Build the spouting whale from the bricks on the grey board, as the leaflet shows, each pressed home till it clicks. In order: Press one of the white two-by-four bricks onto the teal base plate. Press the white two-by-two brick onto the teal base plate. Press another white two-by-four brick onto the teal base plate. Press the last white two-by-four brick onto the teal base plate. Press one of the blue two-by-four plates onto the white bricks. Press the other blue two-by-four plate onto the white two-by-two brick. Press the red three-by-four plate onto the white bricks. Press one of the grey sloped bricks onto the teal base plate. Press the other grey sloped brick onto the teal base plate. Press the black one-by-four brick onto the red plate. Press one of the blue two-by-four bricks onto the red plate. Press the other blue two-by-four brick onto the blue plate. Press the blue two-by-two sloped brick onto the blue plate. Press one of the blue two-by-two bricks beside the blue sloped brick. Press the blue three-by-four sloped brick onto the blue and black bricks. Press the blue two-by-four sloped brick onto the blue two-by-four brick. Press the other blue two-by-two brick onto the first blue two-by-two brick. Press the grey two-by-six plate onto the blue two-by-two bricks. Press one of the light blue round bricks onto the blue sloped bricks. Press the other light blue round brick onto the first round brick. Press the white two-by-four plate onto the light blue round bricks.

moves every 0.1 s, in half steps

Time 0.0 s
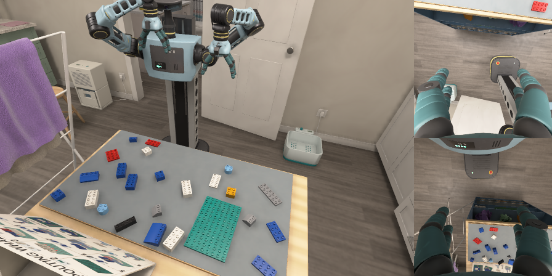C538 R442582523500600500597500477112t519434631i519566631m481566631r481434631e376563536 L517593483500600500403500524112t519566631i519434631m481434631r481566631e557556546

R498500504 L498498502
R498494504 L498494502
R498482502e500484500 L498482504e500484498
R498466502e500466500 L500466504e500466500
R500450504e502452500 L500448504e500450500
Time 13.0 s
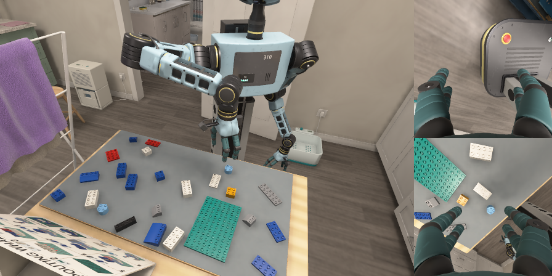C538 R520626395500600501454500589070t519457631i519543632m481543632r481457632e451555424 L617756501483598497404483480112t519566631i519434631m481434631r481566631e597636529

R485532501498370501500t500505500i500493500m500493500r500507500e488520502
R485532501498370501500t500498500i500502500m500502500r500498500e490518502
R485530501498370501500e488520502
R484532502500370500500e489518504
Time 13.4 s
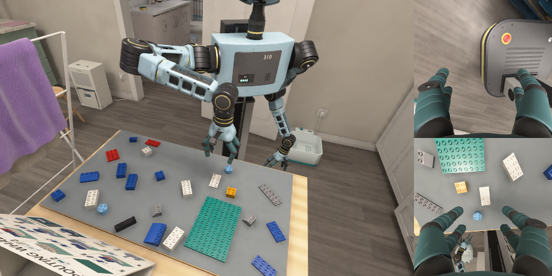C538 R517631395500600500405500531067t519458631i519541632m481541632r481459632e449559424 L617756501483598497404483480112t519566631i519434631m481434631r481566631e597636529

R483534500500368500500
R483538500500370500500
R483540500500372500500
R484542502500376500500e489516504
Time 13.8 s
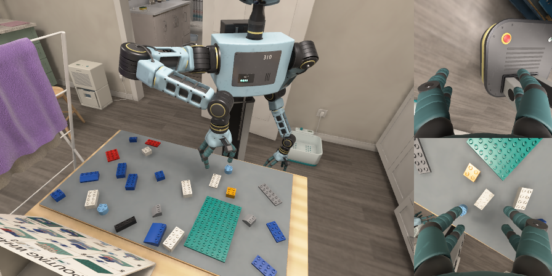C538 R514638395500600500411500455070t519457631i519543632m481543632r481457632e447563425 L617756501483598497404483480112t519566631i519434631m481434631r481566631e597637529

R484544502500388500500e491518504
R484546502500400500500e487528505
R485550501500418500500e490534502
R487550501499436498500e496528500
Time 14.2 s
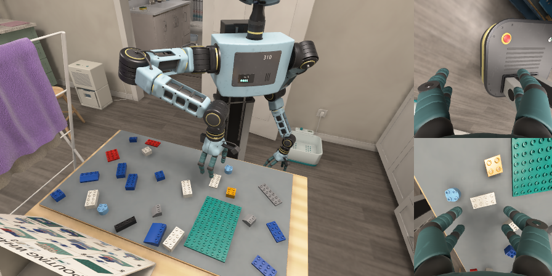C538 R511645395500600501448500414070t519457631i519543632m481543632r481457632e446567425 L617756501483598497404483480112t519566631i519434631m481434631r481566631e597637529

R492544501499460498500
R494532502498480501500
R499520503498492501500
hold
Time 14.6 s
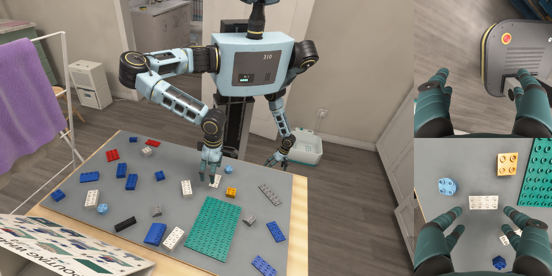C538 R510653395500600500470500404070t519457631i519543632m481543632r481457632e446570425 L617756501483598497404483480112t519566631i519434631m481434631r481566631e597636529

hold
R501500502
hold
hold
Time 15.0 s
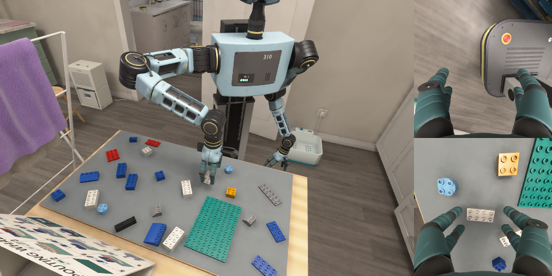C538 R510653395500600500471500404070t519457631i519543632m481543632r481457632e446570425 L617756501483598497404483480112t519566631i519434631m481434631r481566631e597636529

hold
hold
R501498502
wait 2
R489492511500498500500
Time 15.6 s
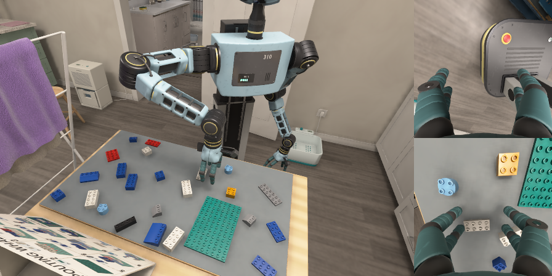C538 R510653395500600500471500404070t519457631i519543632m481543632r481457632e446570425 L617756501483598497404483480112t519566631i519434631m481434631r481566631e597636529

R475486518500496500500e471512530
R454476531500494500500e452520555
R442474537500492500500
R443488537500492500500
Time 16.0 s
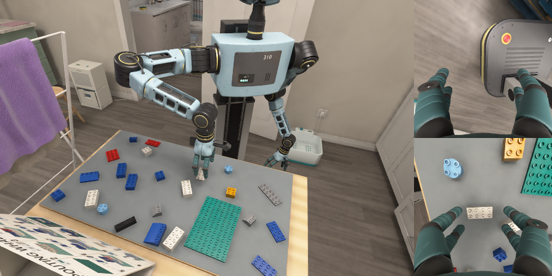C538 R503650399500600500474500404070t519457631i519543632m481543632r481457632e439572433 L617756501483598497404483480112t519566631i519434631m481434631r481566631e597637529

R455508528503492501500
R475520518503496501500
R490520508
R499514503
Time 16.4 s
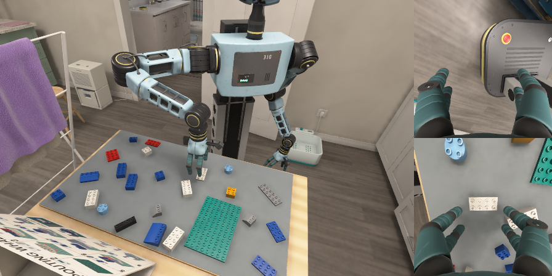C538 R498652402500600500477500403070t519457631i519543632m481543632r481457632e434575439 L617756501483598497404483480112t519566631i519434631m481434631r481566631e597636529

hold
hold
hold
R501496502
R501494502498498501500
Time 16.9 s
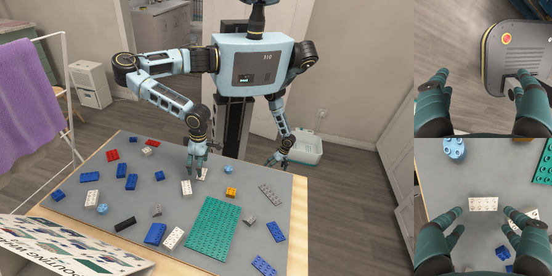C538 R497653402500600500477500403070t519457631i519543632m481543632r481457632e435575439 L617756501483598497404483480112t519566631i519434631m481434631r481566631e597636529

R501498502
R501502502
R501504502
R500504500
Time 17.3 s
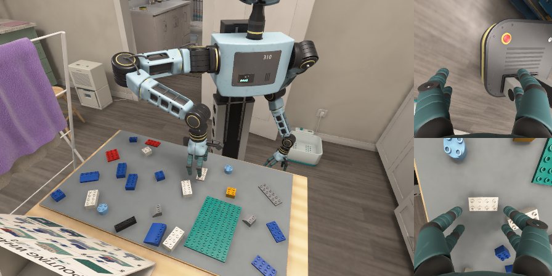C538 R497653402500600500478500403070t519457631i519543632m481543632r481457632e434575439 L617756501483598497404483480112t519566631i519434631m481434631r481566631e597636529

hold
hold
hold
R501516502
R500534500500502500500
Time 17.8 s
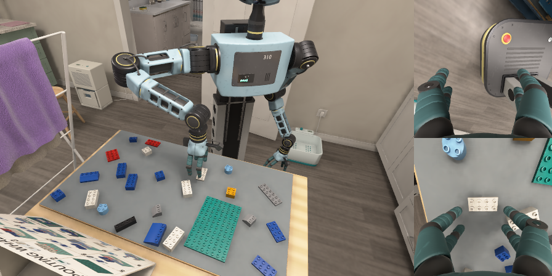C538 R497654402500600500478500403070t519457631i519543632m481543632r481457632e435575439 L617756501483598497404483480112t519566631i519434631m481434631r481566631e597636529

R500544500
R500540500
R501530502500500500500
R501522502t500505500i500495500m500495500r500505500
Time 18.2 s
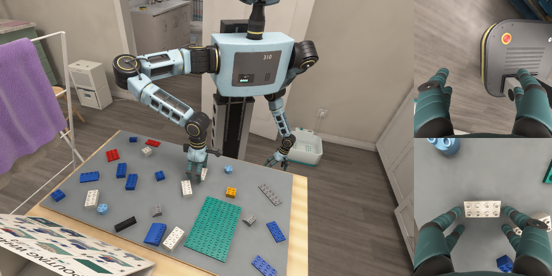C538 R497661402500600500477500403070t519457631i519543632m481543632r481457632e436577436 L617756501483598497404483480112t519566631i519434631m481434631r481566631e597636529

R501514502t500511500i500489500m500489500r500511500
Rt500511500
Rt500511500i500489500m500489500r500511500
R500510500t500499499i500501499m500488499r500511499
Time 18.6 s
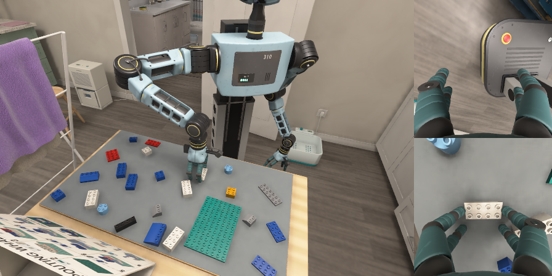C538 R497662402500600500477500403060t519463632i519539632m481537632r481462632e436577436 L617756502483598496404482480112t519566631i519434631m481434631r481566631e597636529

Rr500511499
R500510500t500507499i500491499m500491499r500508499
Rr500509499
Rm500491499
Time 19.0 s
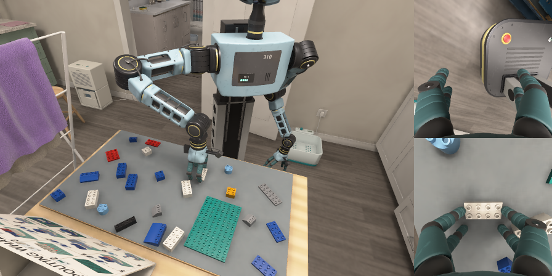C538 R497662402499600500477500403058t519464631i519538631m481535631r481464631e436577436 L617756502483598496404483480112t519566631i519434631m481434631r481566631e597637529

Ri500491499m500491499r500509499
Rr500505500
Ri500490499m500495499r500502500
hold
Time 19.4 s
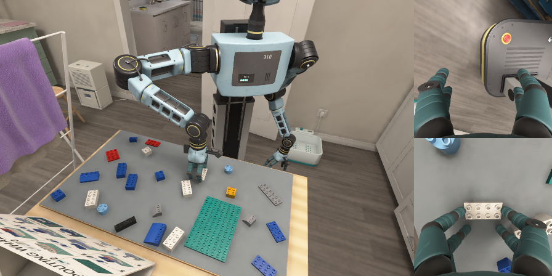C538 R497662402500600500477500403058t518463631i519538631m481530631r481470630e436577436 L617756502483598496404483480112t519566631i519434631m481434631r481566631e597637529

hold
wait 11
R500506500
R500500500
R500486500
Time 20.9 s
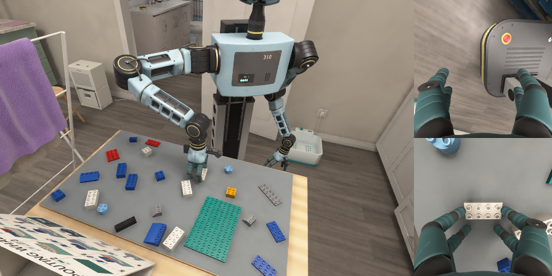C538 R497662402500600500477500403058t518464631i519537631m481527630r481470630e436577436 L617756501483598497404483480112t519566631i519434631m481434631r481566631e597637529

R500466496501504502500
R507442478500514500500t500509499i500490499m500497500r500505499
R517430455500532500500t500508499i500491499m500493499r500508499
R528444423500562500500t500508499i500491499m500491499r500510498
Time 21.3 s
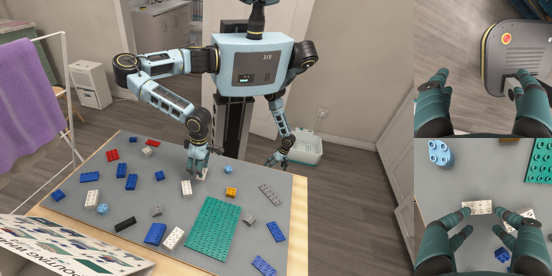C538 R499653397500600500466500406036t518474630i519526630m481523630r481475630e436575436 L617756501483598497404483480112t519566631i519434631m481434631r481566631e597636529

R535466401501588502500t500502500i500496500m500497500r500504500
R529486420500572500500t500512498i500481495m500482495r500519495
R518494457498542501500t500498502i500503502m500505502r500496502
Rt500496502i500506502
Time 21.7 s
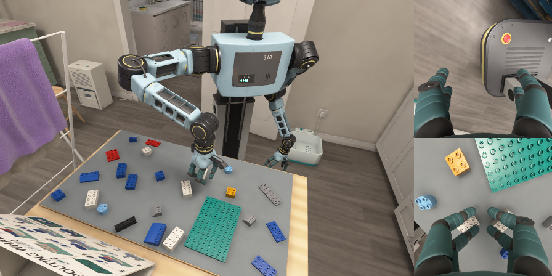C538 R503650385500600501434501425023t518479630i519518629m481517629r481483629e443573427 L617756501483598497404483480112t519566631i519434631m481434631r481566631e597636529

hold
hold
hold
R491496499500490500500t500493500i500508500m500508500r500492500
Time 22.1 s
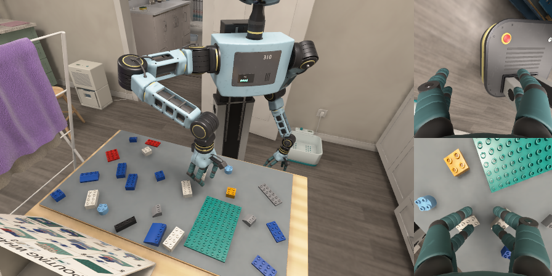C538 R503650385500600500433500426035t518474631i519525631m481525631r481475631e443573427 L617756501483598497404483480112t519566631i519434631m481434631r481566631e597636529

R477490496500474500500t500483500i500518500m500518500r500482500
R459486492500450500500
R447482490500428500500
R443482490500416500500
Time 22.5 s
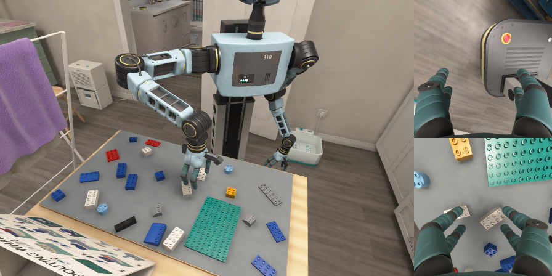C538 R497648384500600500454500411066t518458632i519541631m481541631r481459631e440573431 L617756501483598497404483480112t519566631i519434631m481434631r481566631e597636529

R444482489500412500500
R449488490500418500500
R453496490500426500500
R460510492501444502500
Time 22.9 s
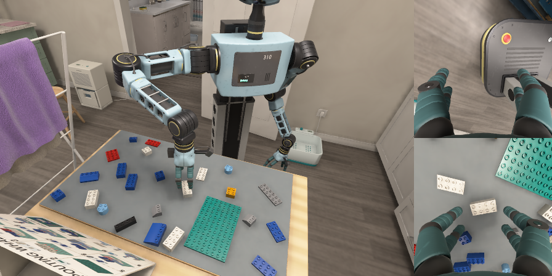C538 R487646381501600500506500400069t518458631i519542631m481542631r481458631e436574436 L617756501483598497404483480112t519566631i519434631m481434631r481566631e597636529

R467522493499460503500
R480526497499478503500
R491522499
R498512501500498500500
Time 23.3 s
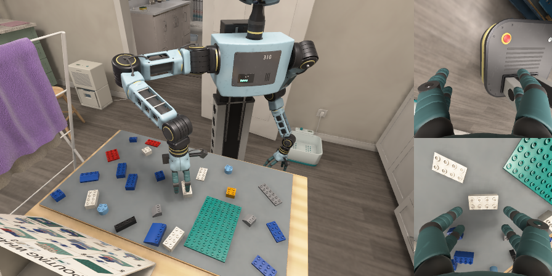C538 R483650381500600500519500402069t518458631i519542631m481542631r481458631e436575437 L617756501483598497404483480112t519566631i519434631m481434631r481566631e597636529

R501506502
hold
hold
hold
R505514502
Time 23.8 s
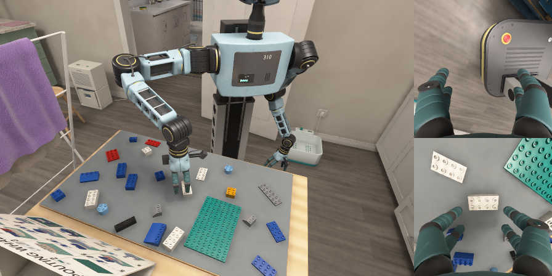C538 R483651381500600500519500402069t518458631i519542631m481542631r481458631e436576437 L617756501483598497404483480112t519566631i519434631m481434631r481566631e597636529

R507530502498498501500
R507540502e509500490
R504540500
R501532502
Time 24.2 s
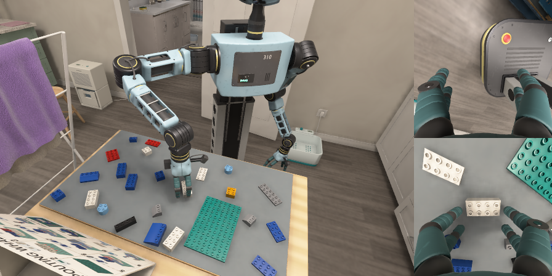C538 R484657381500600500520500402069t518458631i519542631m481542631r481457631e437576435 L617756501483598497404483480112t519566631i519434631m481434631r481566631e597636529

R501522502t500505500i500494500m500494500r500506500
R501512502t500511500i500488500m500488500r500512500
R501506502t500511500i500488500m500488500r500512500
Rt500499500i500501500m500488500r500512500
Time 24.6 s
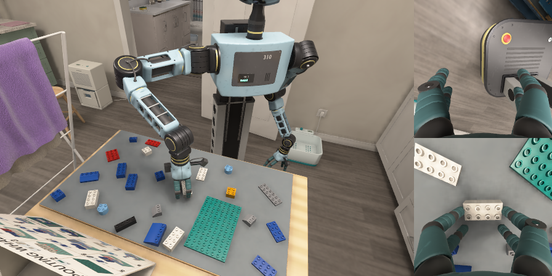C538 R484660381500600500520500402060t518463632i519538631m481534631r481466631e437576434 L617756501483598497404483480112t519566631i519434631m481434631r481566631e597636529

Rt500506499i500490499m500493499r500507499
Rt500519496i500470493m500478493r500523493
Rt500530491i500454484m500464484r500536484
Rt500532489i500452480m500466482r500534482
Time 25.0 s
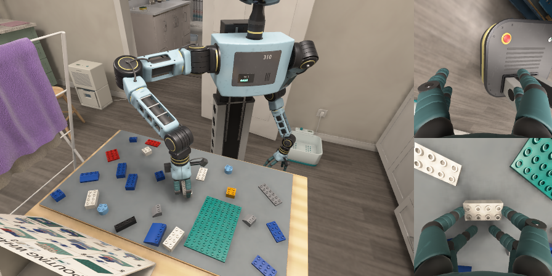C538 R484660381500600500520500402057t518464631i519537631m481511626r481489626e437576434 L617756501483598497404483480112t519566631i519434631m481434631r481566631e597636529

Rt500536488i500448477m500476486r500523486
Rm500484491r500516491
hold
Rm500484491
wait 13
R503496501
R502492499
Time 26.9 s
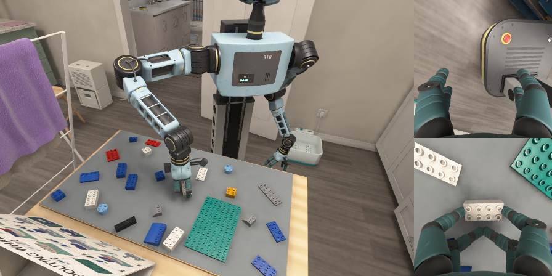C538 R484660381500600499520500402056t518465630i519538631m481505624r481495624e437576434 L617756501483598497404483480112t519566631i519434631m481434631r481566631e597636529

R506476498500504500500
R512462491500514500500
R529454476500544500500
R547454456500576500500
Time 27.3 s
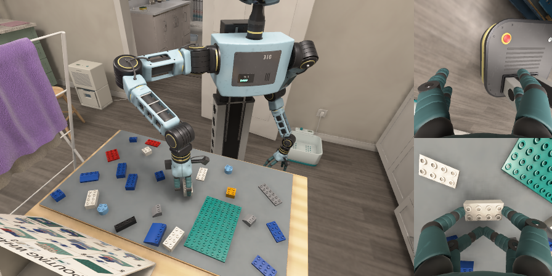C538 R485655379500600499511500401056t518465630i519538631m481505624r481495624e438575433 L617756501483598497404483480112t519566631i519434631m481434631r481566631e597636529

R558464445500604500500e547478443
R560476445500618500500
R557484448500624500500
R555486453498626501500
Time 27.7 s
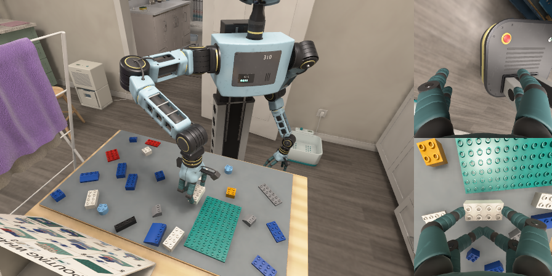C538 R494650370499600500456500410056t518465630i519538631m481505624r481495624e447572423 L617756501483598497404483480112t519566631i519434631m481434631r481566631e597636529

R553488454498626501500
R553490454497626499500
R552490452497622499500e558490461
R555492453498618501500e564490460
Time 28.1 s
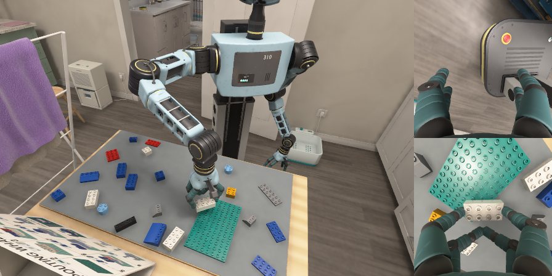C538 R504648361500600501404500473056t518465630i519538631m481505624r481495624e456572416 L617756501483598497404483480112t519566631i519434631m481434631r481566631e597636529

R554498451498606501500
R551508455498592501500
R540528465498564501500
R526542479498538501500
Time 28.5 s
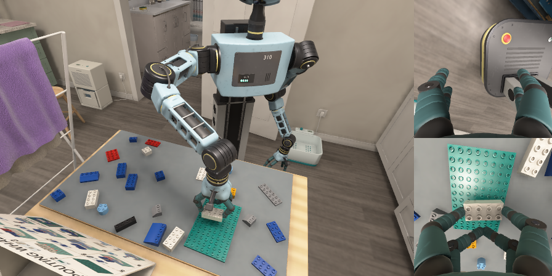C538 R513650353500600501404499529056t518465630i519538631m481505624r481495624e468573410 L617756501483598497404483480112t519566631i519434631m481434631r481566631e597636529

R513542491
R503530497497506499500
R501518502
hold
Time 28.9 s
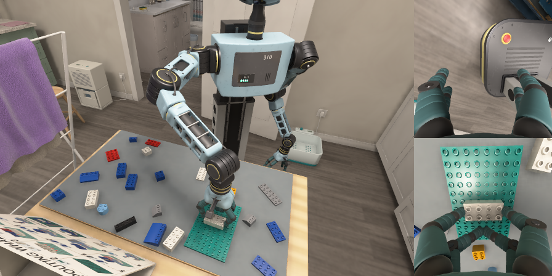C538 R515656351500600501407499537056t518465630i519538631m481505624r481495624e471576408 L617756501483598497404483480112t519566631i519434631m481434631r481566631e597636529

R501504502
hold
hold
hold
R500500500
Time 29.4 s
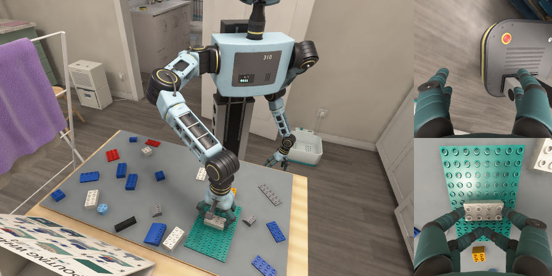C538 R515657351500600501407500536056t518465630i519538631m481505624r481495624e471576408 L617756501483598497404483480112t519566631i519434631m481434631r481566631e597636529

R502502499
R504504499
R502504499
R501504502
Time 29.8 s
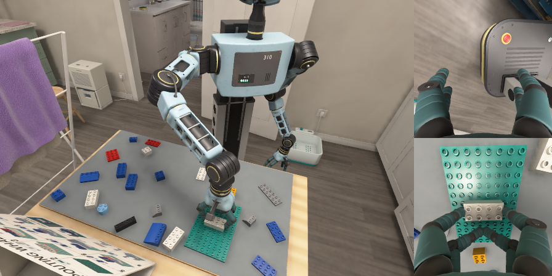C538 R515657351500600501407500536056t518465630i519538631m481505624r481495624e471577408 L617756501483598497404483480112t519566631i519434631m481434631r481566631e597636529

R501504502
R501506502
R501508502
R501514502
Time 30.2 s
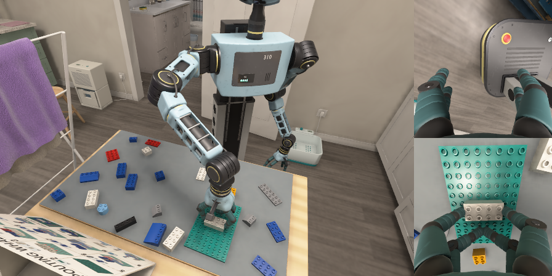C538 R515658351500600500407500536056t518465630i519538631m481505624r481495624e472577408 L617756501483598497404483480112t519566631i519434631m481434631r481566631e597636529

R501520502500500500500
R501526502
R501530502
R500530500
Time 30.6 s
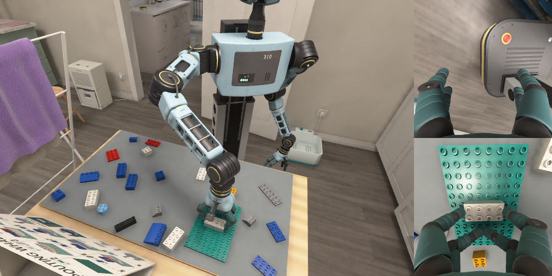C538 R515659351499600499407500537056t518466630i519538631m481505624r481495624e472577408 L617756502483598496404482480112t519566631i519434631m481434631r481566631e597636529

R499530503
hold
hold
hold
R498514501t500518497i500470494m500491496r500509496
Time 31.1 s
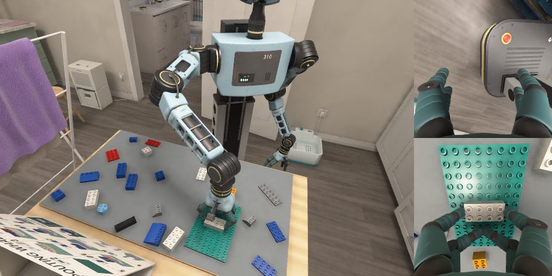C538 R515659351499600498407500537056t518466630i519539631m481505624r481495624e472578408 L617756502483598496404482480112t519566631i519434631m481434631r481566631e597637529

R498504501t500499500i500499500m500501500r500501500
R498502501t500498500i500502500m500502500r500498500
Rt500496500i500503500m500504500r500496500
Rt500491500i500509500m500517503r500482503
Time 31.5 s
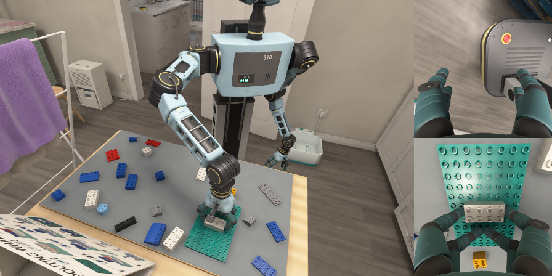C538 R515660350499600500407499536061t518464630i519541631m481508625r481493625e472578408 L617756501483598497404483480112t519566631i519434631m481434631r481566631e597637529

Rt500487501i500513500m500529506r500471506
Rt500488501i500508500m500528505r500472505
Rt500499501i500499500m500520503r500480503
R501498502t500503500i500493500m500511501r500489501
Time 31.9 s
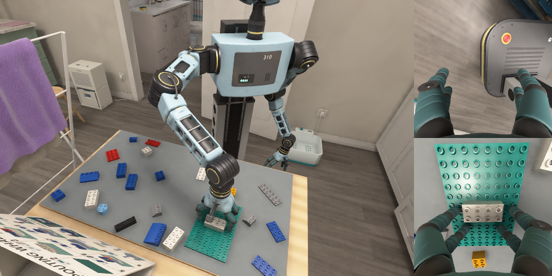C538 R515659351500600500407500536082t518452631i519551631m481536630r481466630e472578408 L617756501483598497404483480112t519566631i519434631m481434631r481566631e597636529

R501496502t500505500i500492500r500491501
R501480502m500503500r500493500
R498460505500502500500t500506500i500494500m500493500r500506500
R480438525500510500500t500513500i500487500m500488500r500512500
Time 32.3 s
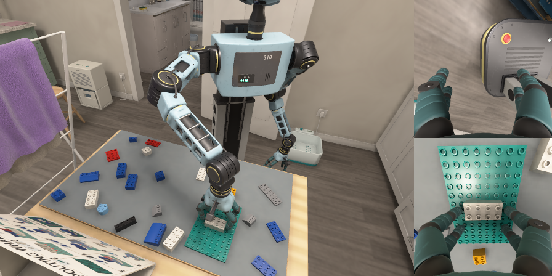C538 R515657351500600500407500537069t518458631i519543631m481540631r481458631e471576408 L617756501483598497404483480112t519566631i519434631m481434631r481566631e597636529

R455430551500524500500t500512500i500487500m500488500r500512500
R428444581500544500500t500511500i500488500m500495500r500506500
R407466604500562500500t500505500i500495500m500495500r500505500
R395484617502580499500t500501500i500499500m500499500r500501500e380490594
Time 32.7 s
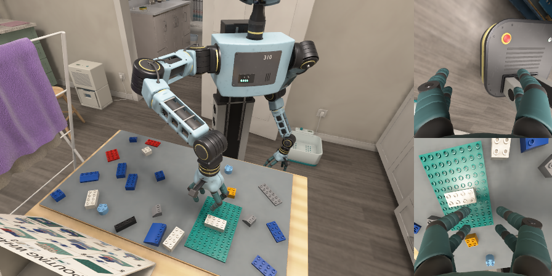C538 R505647362500600499417501556042t518472631i519530631m481530631r481469631e455571417 L617756501483598497404482480112t519566631i519434631m481434631r481566631e597636529

R391492623502592499500t500505499i500492498m500490498r500510498
R392494625504602500500t500501500i500497500m500498500r500503500
R392494625504608500500t500506499i500491499m500491499r500509499
R392494625504612500500t500499501i500501501m500502501r500498501
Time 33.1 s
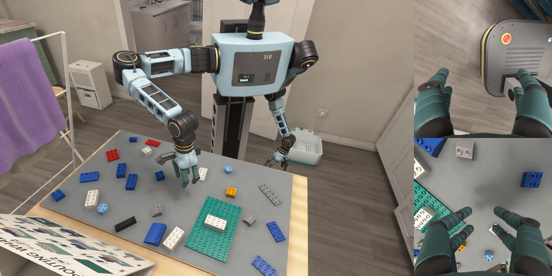C538 R486646382500600499461501592034t518475631i519525630m481524630r481476630e435573438 L617756501483598497404483480112t519566631i519434631m481434631r481566631e597636529

R392496625503612501500
R394496625503610501500e459572677
R393494623503606501500
R397496621504598500500
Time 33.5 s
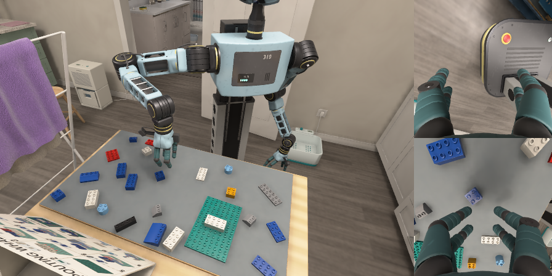C538 R467644403501600499525501597037t518474631i519526631m481526631r481473631e426585469 L617756501483598496404483480112t519566631i519434631m481434631r481566631e597636529

R401496615504588500500i500501500m500501500
R410500605505574502500e534534645
R421506590503558503500e540526622
R437520571503540503500
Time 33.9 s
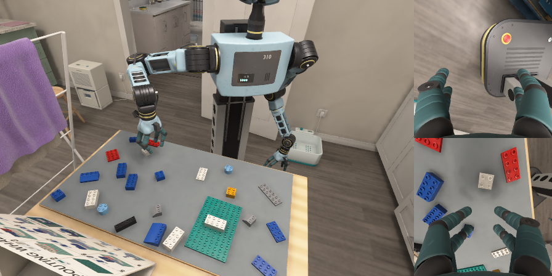C538 R451644422501600499566500575037t518473631i519527631m481527631r481473631e431592496 L617756501483598496404483480112t519566631i519434631m481434631r481566631e597636529

R454530552503526501500e526496563
R474532532503514501500e513484534
R489526515e502478516
R498516505
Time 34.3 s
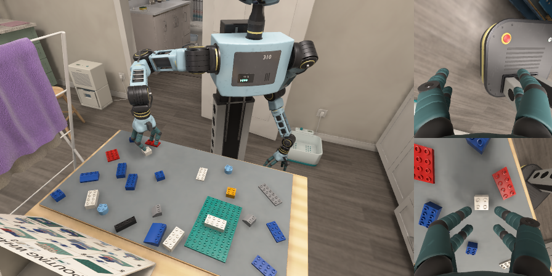C538 R444649428501600500574500567038t518473631i519527631m481527631r481473631e435591504 L617756502483598496404483480112t519566631i519434631m481434631r481566631e597637529

R501508502
hold
hold
R502500499
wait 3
